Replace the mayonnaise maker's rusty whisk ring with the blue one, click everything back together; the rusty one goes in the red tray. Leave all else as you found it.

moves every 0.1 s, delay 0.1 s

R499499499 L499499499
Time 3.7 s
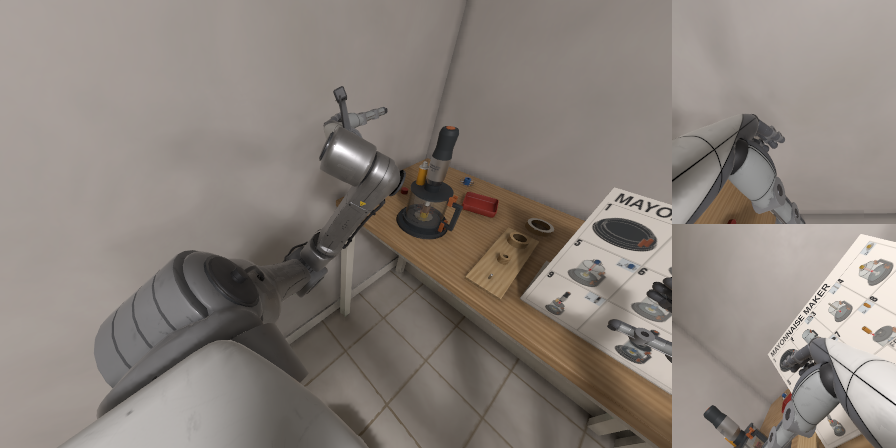C540 R615577294456496590589487543104t509490633i525612635m507613635r489613631e596627167 L512537397560486579571463440104t509510633i525388635m506387635r489387631e475617342

R499498499 L499498499
R499494499e501494501 L499494499e500495500
R499488500e501488501 L499488499e500489499
R499482499e501481500 L499482499e499483499
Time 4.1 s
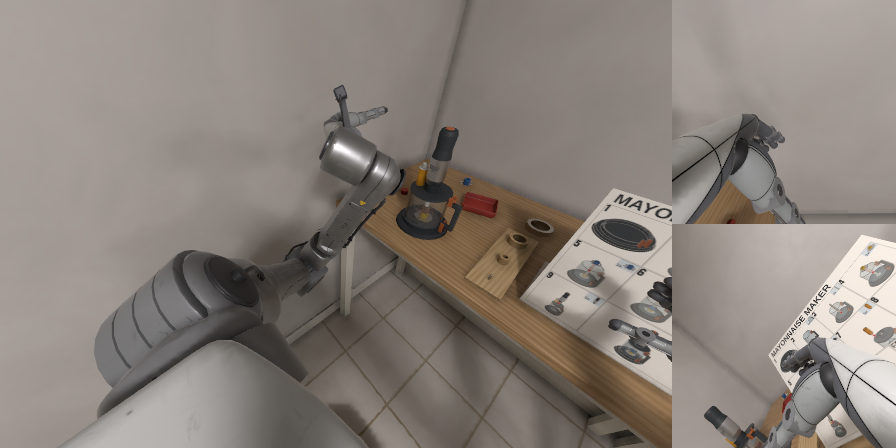C540 R615576294456496590589487543104t509490633i525612635m507613635r489613631e596627167 L512537397560487579571464440104t509510633i525388635m506387635r489387631e475617342

R499478499e501479501 L499478499e500480500
R499473499e502478503 L499474499e503476502
R499472500e502478504 L499473499e504475503
R499476499e501478502 L499476499e502477501
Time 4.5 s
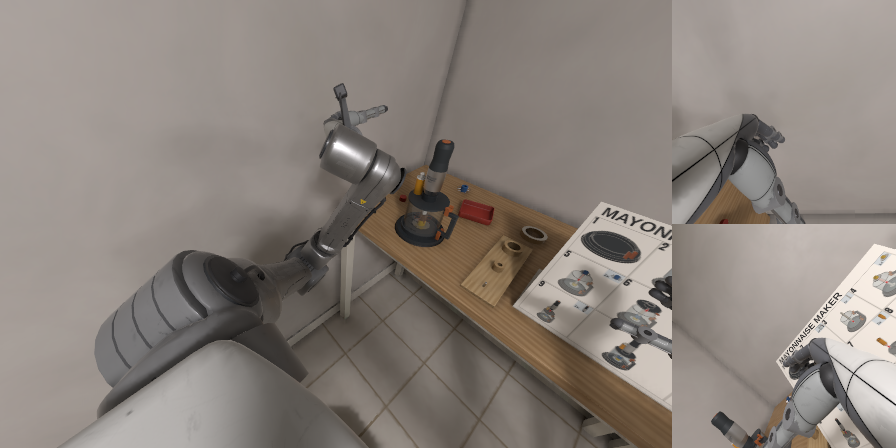C540 R615575294456496590589487543104t509490633i525612635m507613635r489613631e596628168 L512536397560487579571463440104t509510633i525388635m506387635r489387631e476618343

R499478499e501479501 L499478499e500479499
R499478499e501479501 L499478499e500480499
R499477499e501478501 L499477499e501479500
R499478499e501478501 L499477499e501479500
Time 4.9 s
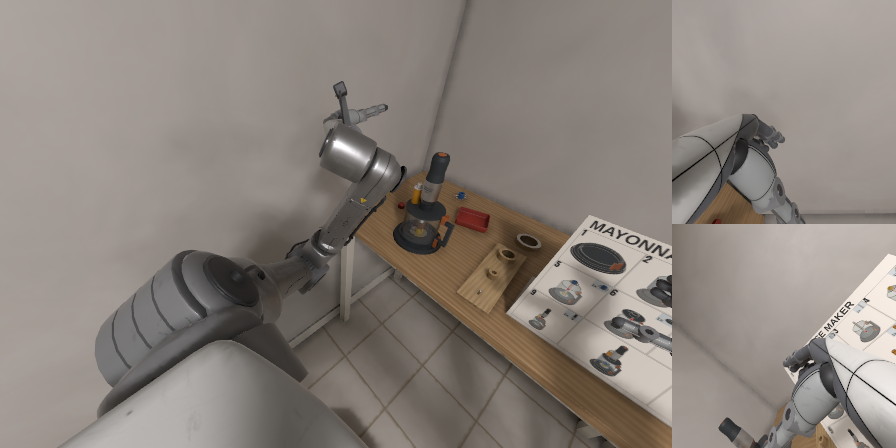C540 R615575294456496590589487543104t509490633i525612635m507613635r489613631e596627168 L512535397560487579571463440104t509510633i525388635m506387635r489387631e477616343

R500479499e501478501 L499479499e500480499
R500478499e501479501 L499478499e500480499
R499478499e501479501 L499478499e500479500
R498479500e501479501 L499479499e499480499
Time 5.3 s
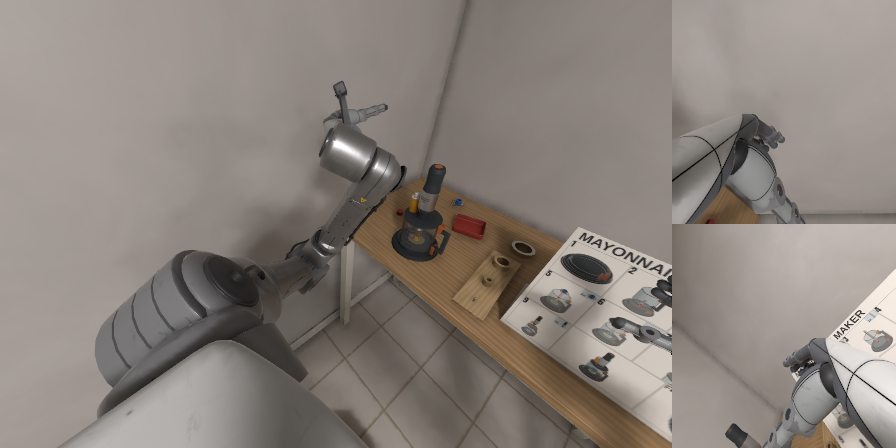C540 R615575294456496590589487543104t509490633i525612635m507613635r489613631e596628168 L512535397560487579571463440104t509510633i525388635m506387635r489387631e477617343

R499480500e501479500 L499480499e499481499
R499479499e501479501 L499479499e500481499
R499478499e501479501 L499478499e501480500
R499478499e501479501 L499478499e500480499
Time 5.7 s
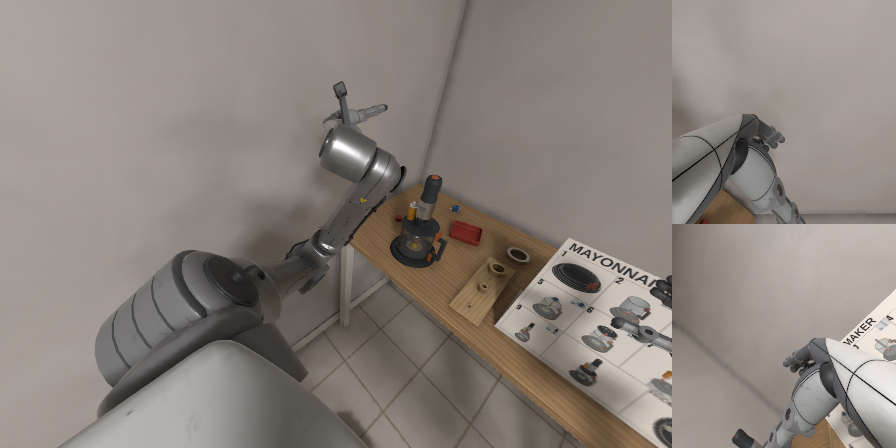C540 R615575294456496590589487543104t509490633i525612635m507613635r489613631e596627168 L511535397560487579571463440104t509510633i525388635m506387635r489387631e476616343

R499479499e501479501 L499479499e499480499
R499479499e501479501 L499479499e500480499
R499480499e501479500 L499480499e499481498
R499484499e500478498 L499484499e496484496
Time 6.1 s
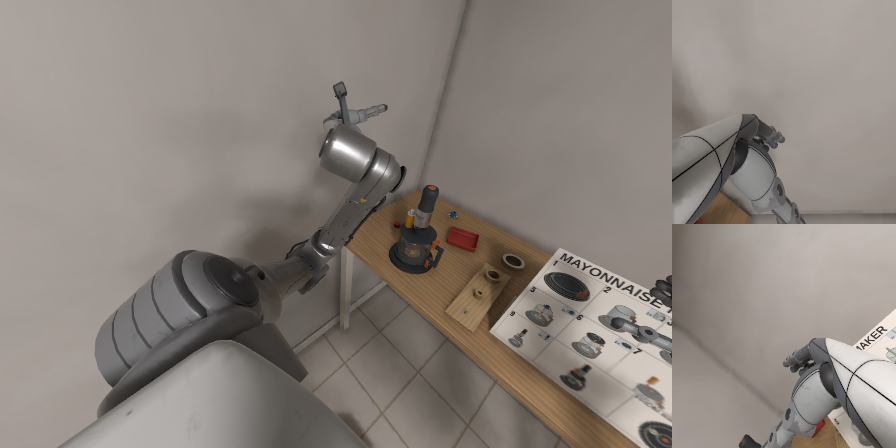C540 R615575294456496590589487543104t509490633i525612635m507613635r489613631e596629168 L511536397560487579571463440104t509510633i525388635m506387635r489387631e476617343

R499490499e500485498 L499490499e496490496
hold
hold
hold
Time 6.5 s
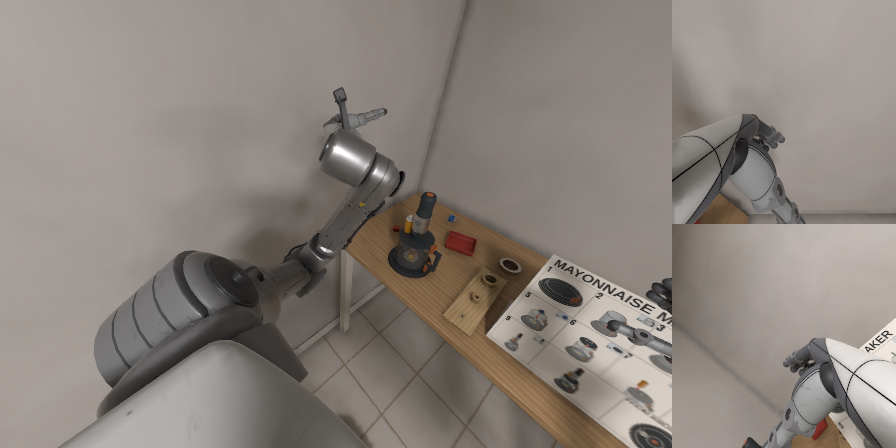C540 R615577294456496590589487543104t509490633i525612635m507613635r489613631e596627167 L512537397560487579571463440104t509510633i525388635m506387635r489387631e475617342

hold
R499498499
B501500500
B506499500
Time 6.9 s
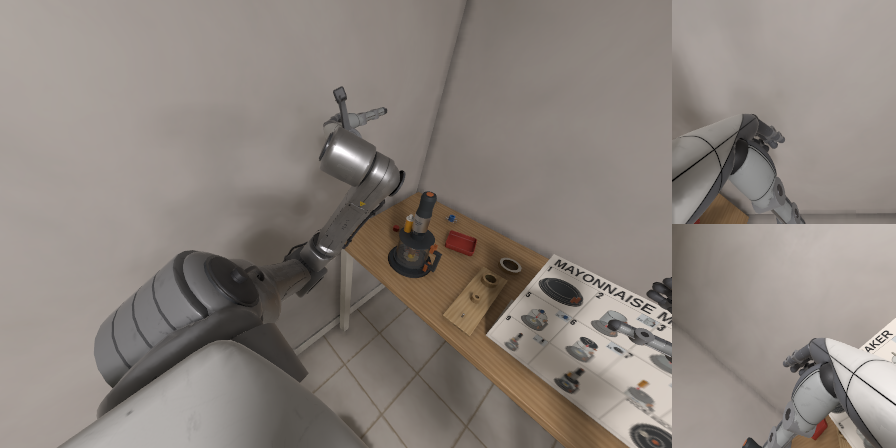C540 R615577294456496590589487543104t509490633i525612635m507613635r489613631e596627167 L511537397560487579571463440104t509510633i525388635m506387635r489387631e475617342

B516497500
B527495500
B536493500
B543492500
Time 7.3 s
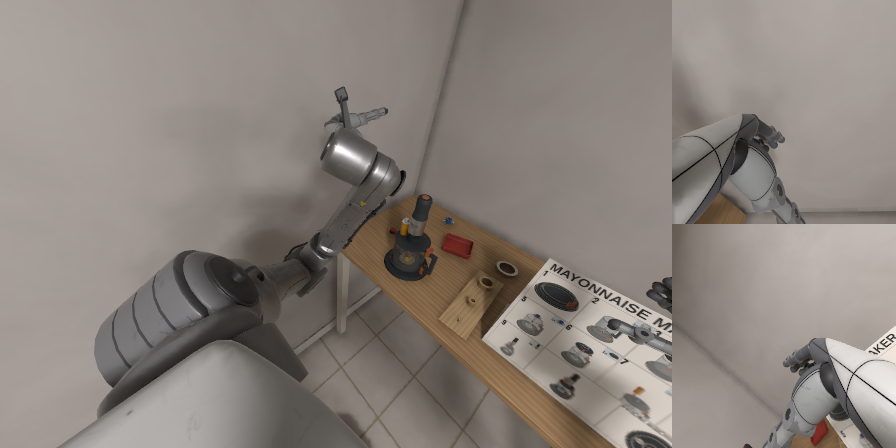C540 R616576295456496590589487543104t509490633i525612635m507613635r489613631e597627168 L512537398560487579571463440104t509510633i525388635m506387635r489387631e476617343

B549491500
B551490500
B552490500
B550491500
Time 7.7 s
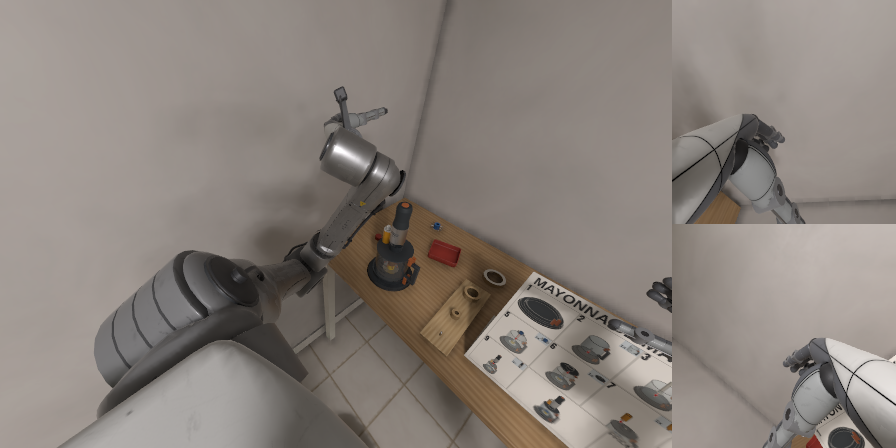C540 R615577294456496590589487543104t509490633i525612635m507613635r489613631e596627167 L512537397560487579571463440104t509510633i525388635m506387635r489387631e475617342

B545492500
B538492500
B530494500
B520496501
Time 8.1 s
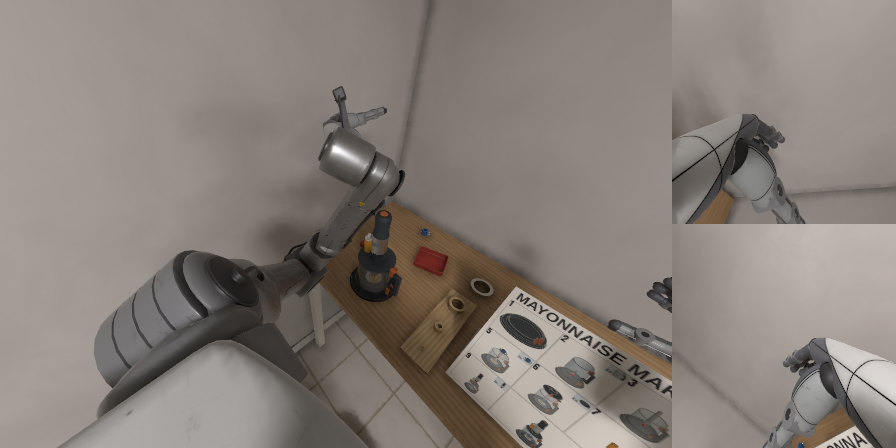C541 R615577294456496590589487543104t509490633i525612635m507613635r489613631e593627165 L511537397560487579571464440104t509510633i525388635m506387635r489387631e473617340

hold
hold
L496498498
hold
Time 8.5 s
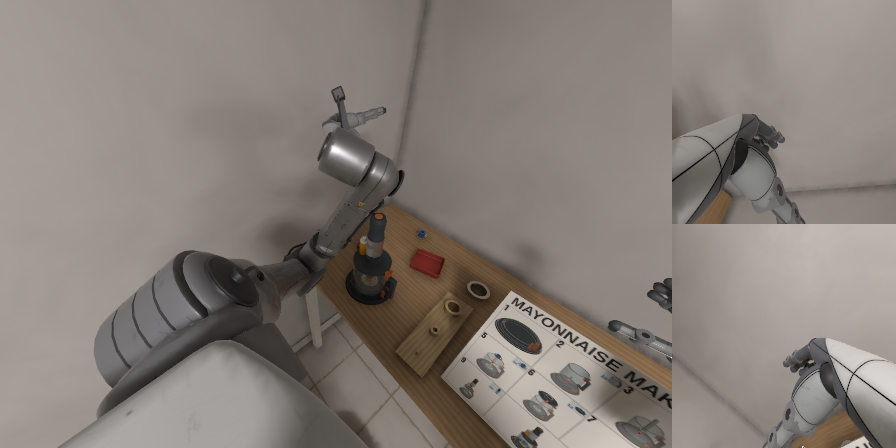C540 R615576294456496590589487543104t509490633i525612635m507613635r489613631e596627167 L511537397560486579571463440104t509510633i525388635m506387635r489387631e475617342

hold
hold
hold
hold
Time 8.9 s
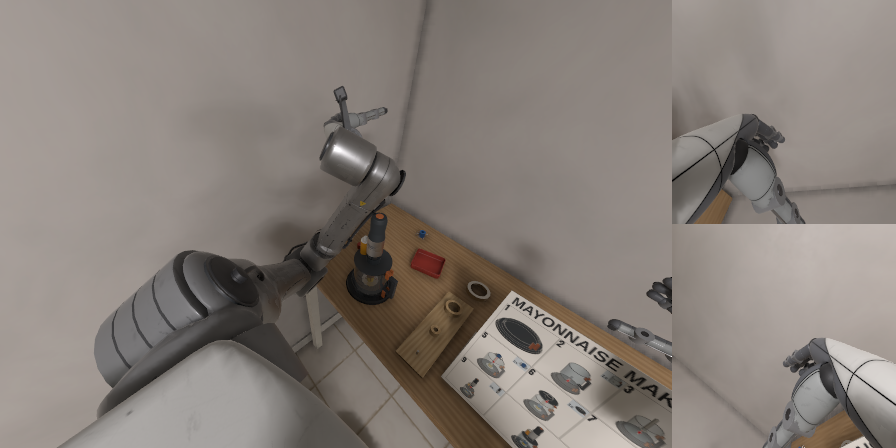C540 R615577294456496590589487543104t509490633i525612635m507613635r489613631e595627167 L512537397560487579571464440104t509510633i525388635m506387635r489387631e475617342

hold
hold
hold
hold
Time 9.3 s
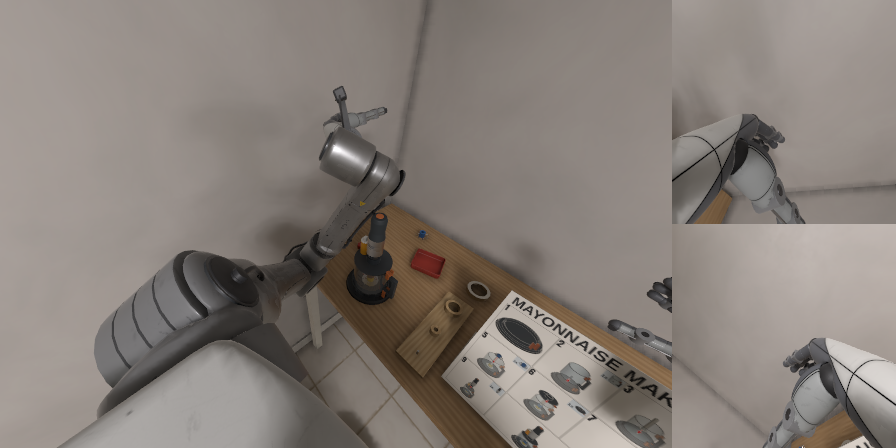C540 R615577294456496590589487543104t509490633i525612635m507613635r489613631e596627167 L512537397560487579571463440104t509510633i525388635m506387635r489387631e475617342

Rr500493501
Rr499465497
Ri501500500r500435471
Rr500442448
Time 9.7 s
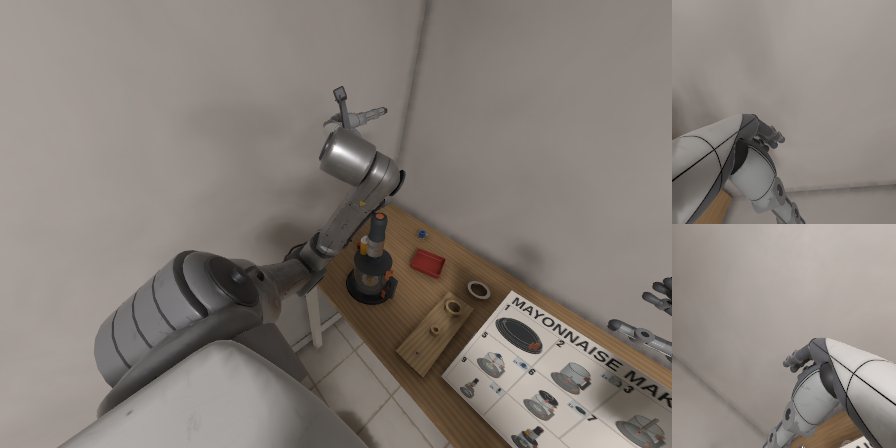C540 R615577294456496590589487543104t509490633i525612635m507613635r487576627e596627167 L512537397560487579571463440104t509510633i525388635m506387635r489387631e475617342

Rr503468446
Rr501493467
hold
Rr500500496
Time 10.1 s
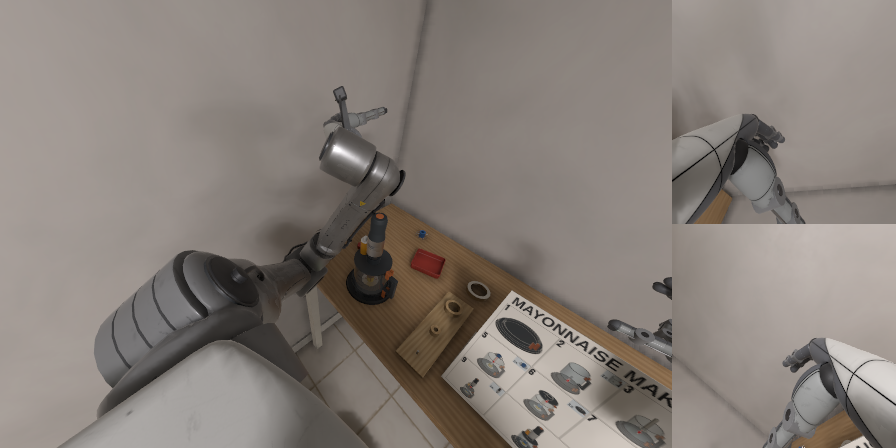C540 R615577294456496590589487543104t509490633i526612635m507613635r489543573e596627167 L512537397560487579571463440104t509510633i525388635m506387635r489387631e475617342

Lt500501500i500499500
Lt499507498i500491496m500495498r500498499
Lt498517492i500483490m500490493r500491495
Lt497525485i500475483m500475483r500482488
Lt498522485i500477480m500475481r500475481
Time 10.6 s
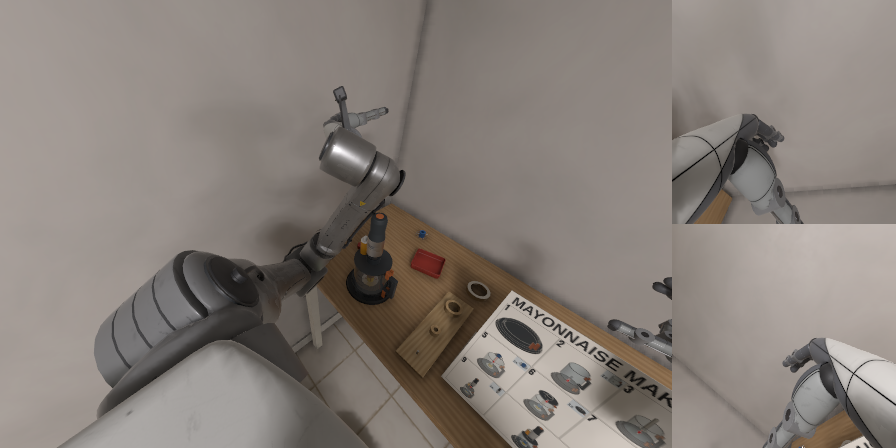C540 R615577294456496590589487543104t509490633i526612635m507613635r489544571e596627167 L512537397560487579571463440104t508517631i525381632m507383633r489384630e475617342

Li500486486m500484486r500482485
Lt500506494i500493492m500492491
Lr500494494
hold
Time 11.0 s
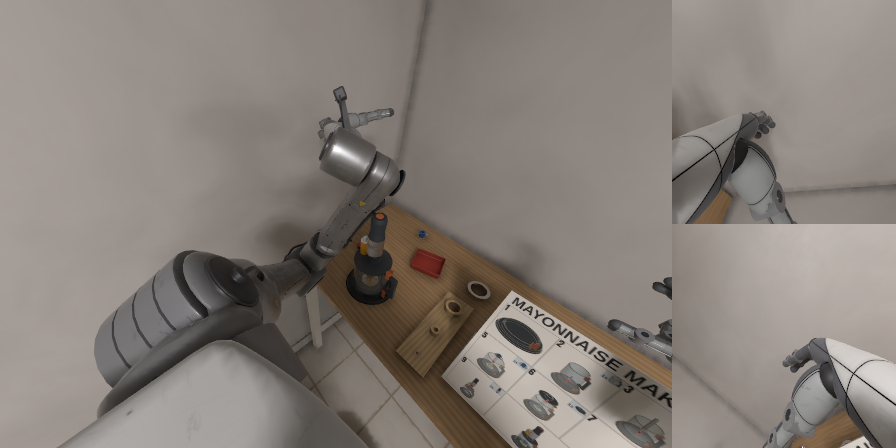C540 R615577294456496590589487543104t509490633i526612635m507613635r489544571e596627167 L512537397560487579571463440104t506539615i525358613m507359613r488360612e475617342

R496501503499500499500t501505501i500496501m500497500 L498504498500501501500t500498502i500504504m500503504r500503504
R488505510497499498500t501508501i500493501m500493500 L496516495501504503500t500495503i500508507m500508508r500507507
R479509518494498497500t502511500i500490500m500490500 L495527492502507504500i500511510m500511510r500511510e468525476
R471512526492497496500t502511500i500490500m500489500 L493535490502510505500t501495503i500505505m500505505r500505504e456529468
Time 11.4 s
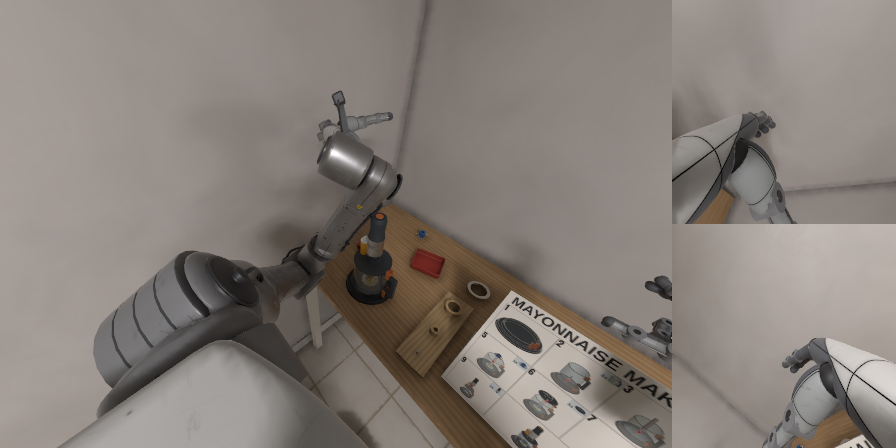C540 R613578296455498590589487544098t509494634i526608636m507610635r489544571e595628169 L511540397562488577570465438104t506537616i525361616m507361616r489361613e472620340

R466514532491496495500t502510500i500491499m500489500 L492540490502511507500t500496506i500504504m500504504r500504503e449529461
R464517534489496494500t501504500i500496500m500490500 L491545489502512508500t500497504i500501500m500501500e443527454
R464517534489496494500t501505500i500496500m500495500 L492547488503512508500t499492504i500506503m500504502e441522450
R465516534489496494500t500501500i500499500m500499500 L493548487503513507500t500499501i500501501m500501501e441516448
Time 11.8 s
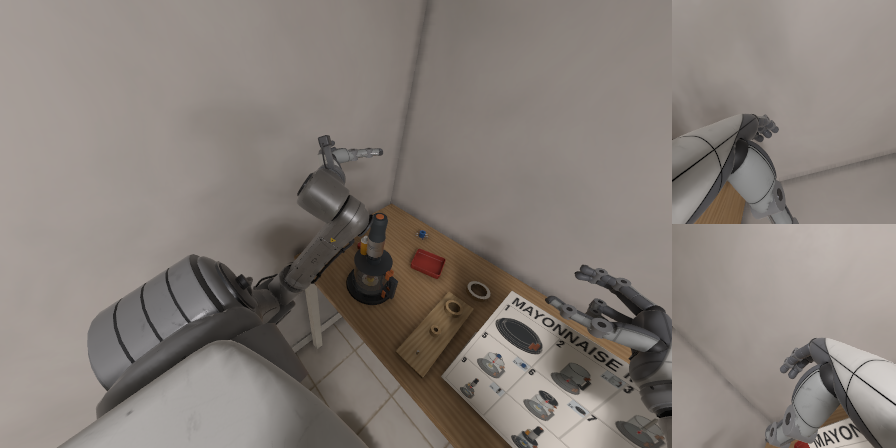C540 R600585309451512586585487550074t511506634i526596635m506596635r489544571e593632181 L509557392574492566563474427104t506531623i525368622m507368622r489368619e451632324

R464517534489496494500t500511500i500494500m500497500r500500498 L493548487503513507500t500497502i500501501m500500501e443509448
R464517534489497495500t500501500i500499500m500499500r500499500 L493548488502512507500t499494504i500502501m500501500e448502450
R464517534489497495500t500503500i500498500m500497500 L493548489502511507500t500502500i500499500m500499500e454497454
R464516535489496494500t499496500m501500500r500500501 L494548489502511507500i500498499
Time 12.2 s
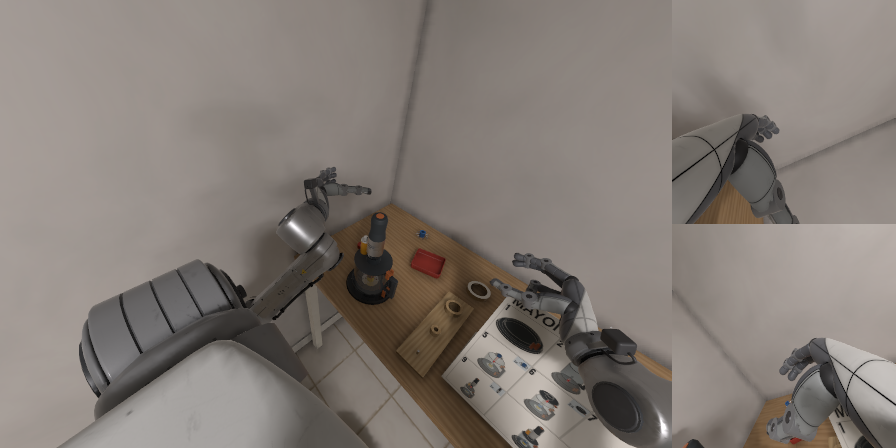C540 R583594326448531579581489557065t512512634i526593636m506593635r489543571e590633202 L507581386587500550549484415104t507526626i525372624m507370623r489368619e423636297

R464516535489496494500e502489540 L495548490502511507500m500499500
R464516534489496494500m500501500e509483539 L495548490502510507500
R465517534489496494500e518475540 L495548490502510506500
R465517534489496494500e524467542 L495549490502510506500
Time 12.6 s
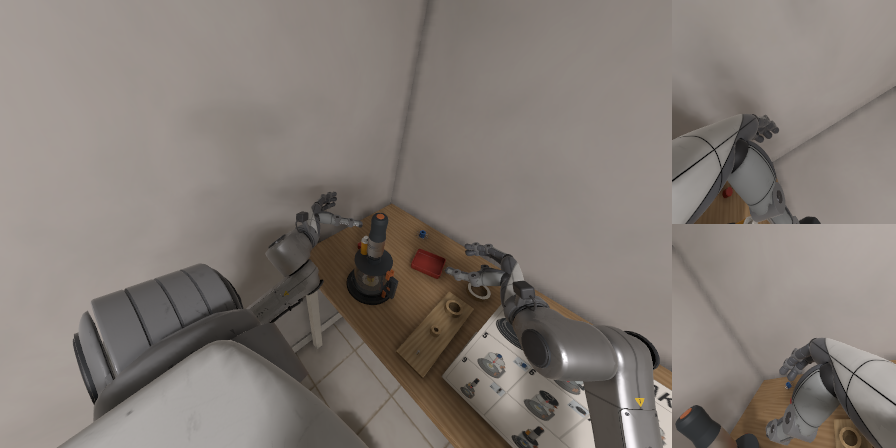C540 R569602340447545571577492563067t512509634i526593635m507592635r489543571e591629215 L506599382592506538539490408104t507525627i525369622m507369623r489368619e414634285

R465517534489496494500e524460545 L495548490502510506500
R465517534490496495500e520455548 L496547490502510506500
R467517532490497495500e514454549 L496545491502509506500
R470517528491497495500e507456545 L496541492502508506500
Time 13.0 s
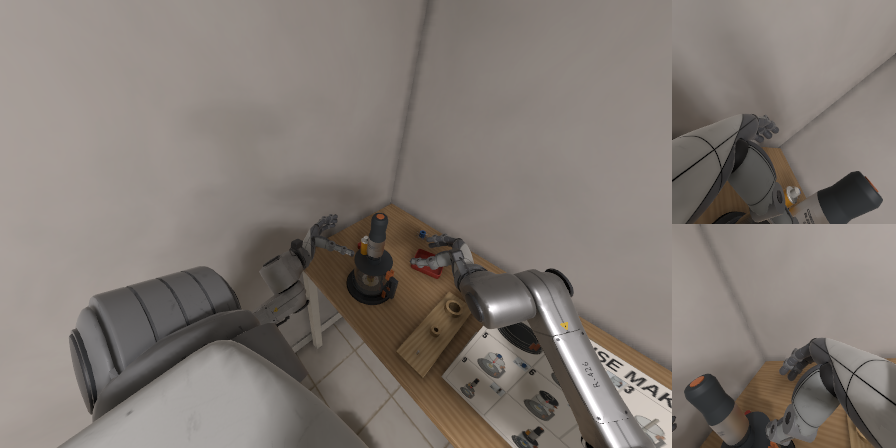C540 R552611356447561559572496569068t512509634i526593635m507593635r489544571e600609239 L504623377596514523524496403104t507526626i525369622m507369623r489368619e406630275

R475515523492497496500e501461539 L496534493501507505500
R481512518494498497500e498468531 L497526493501506504500
R488508511496499498500e498477521 L498518495501504503500
R495503504 L499508497
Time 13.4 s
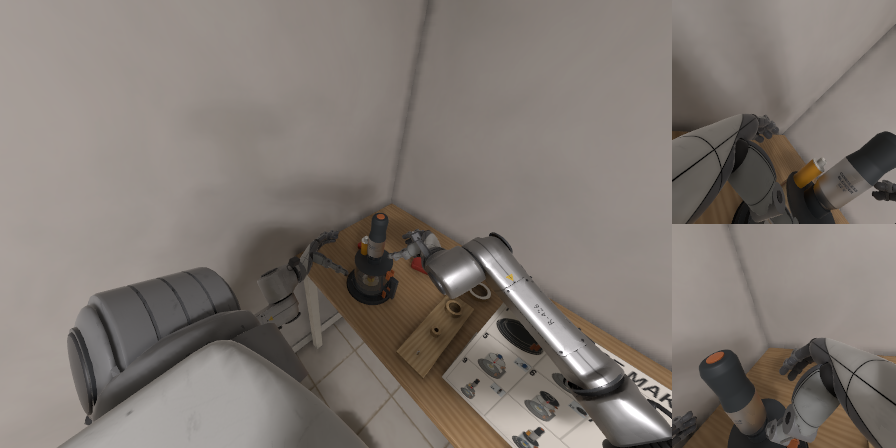C540 R542618366449570550570500572068t512509634i526593635m507593635r489544571e600596251 L503637374597520514515500401104t507527626i525369622m507369623r489368619e404628274

hold
hold
hold
L500499499
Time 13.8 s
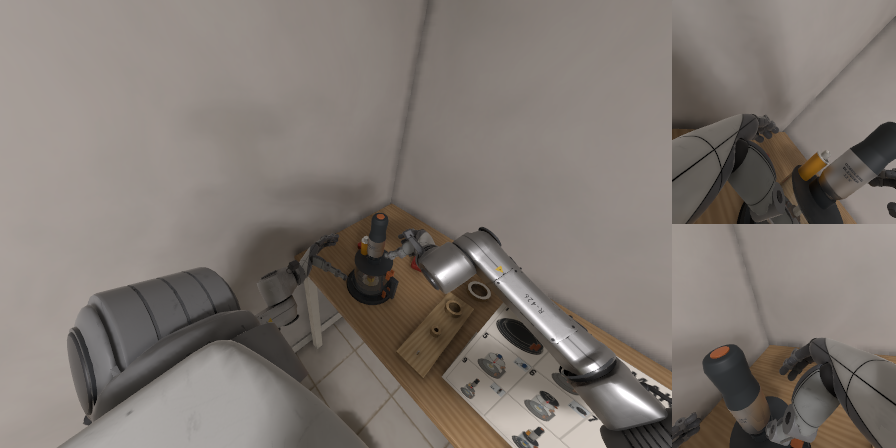C540 R541619367449570549570500572068t512509634i526593635m507593635r489544571e600595252 L502638374597521514514500401104t507527626i525369622m507369623r489368619e403628274

hold
hold
hold
R500498497 L501497497
